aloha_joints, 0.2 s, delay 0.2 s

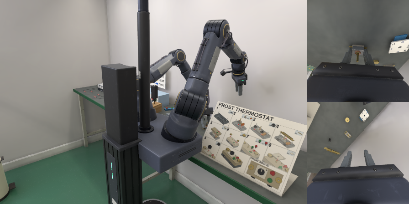R joints -35 38 -33 85 -1 45 -131, 587 -137 282, 34 4 -94, 61 75 25, 38. L joints -12 68 -6 81 14 41 67, 503 13 24, -14 -38 -92, 93 -36 0, 35. Torso joints 583. Base. Camera -571 -732 612, 60 74 -31, 77 -63 0
[-0.202, 1.179, -0.111, 1.408, 0.252, 0.710, 1.175, 0.32, -0.613, 0.656, -0.580, 1.485, -0.013, 0.779, -2.289, 0.34, 0.583, 0.000, 0.000, 0.000]

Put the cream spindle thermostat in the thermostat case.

[-0.225, 1.115, -0.121, 1.436, 0.254, 0.741, 1.199, 0.26, -0.614, 0.656, -0.581, 1.486, -0.014, 0.778, -2.288, 0.35, 0.583, 0.000, 0.000, 0.000]
